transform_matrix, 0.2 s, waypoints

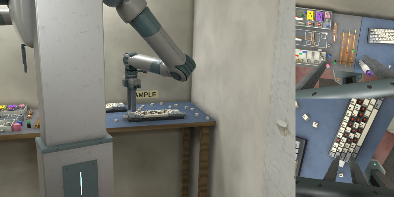R 371 -437 863, 0 0 -100, -100 0 0, 33. L 568 -18 1074, 0 0 -100, 0 -100 0, 128. Base. Camera -1197 268 1334, 87 -44 -24, -45 -89 0
right matrix: -0.005 -1.000 0.002 0.371 -1.000 0.005 -0.002 -0.437 0.002 -0.002 -1.000 0.863; gripper: 0.033
left matrix: 1.000 0.002 -0.001 0.568 0.002 -1.000 0.001 -0.018 -0.001 -0.001 -1.000 1.074; gripper: 0.128
base: 0.000 0.000 0.000

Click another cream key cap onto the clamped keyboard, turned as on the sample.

right matrix: 0.293 -0.956 0.001 0.372 -0.956 -0.293 0.000 -0.367 0.001 -0.001 -1.000 0.856
left matrix: 1.000 0.001 -0.002 0.569 0.001 -1.000 0.001 -0.018 -0.002 -0.001 -1.000 1.073
